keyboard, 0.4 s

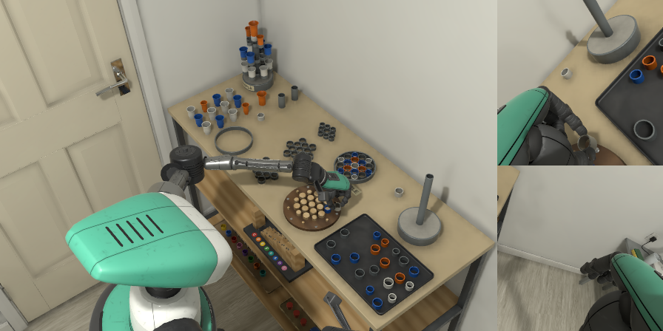R 188 1133 508, 0 100 0, 97 0 23, 96, tips 15 -12 123, 21 106 124, 4 106 125, -13 107 122, -28 104 102. L 169 1325 1111, 3 100 1, -95 4 -32, 9, tips 15 -29 124, 15 -60 126, 7 -45 64, -10 -42 58, -22 -41 53. Base. Camera 1395, -6 71 70, 100 8 0

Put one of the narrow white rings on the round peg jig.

L> a25 f6 w59 x9
